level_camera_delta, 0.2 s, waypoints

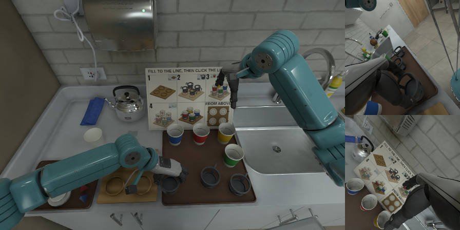R 179 366 441, 0 100 0, -21 0 98, 96, tips 15 -12 123, 21 106 124, 4 106 125. L -9 583 234, 0 100 1, -99 0 -12, 66, tips 15 -5 125, 24 -86 126, 6 -86 125. Base. Head -12 47. Camera 676, 0 73 68, 100 0 0

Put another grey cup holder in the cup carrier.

R500500500500500500500 L468494501499463500485t501481499i499510500m500510499 B500500500 E500500
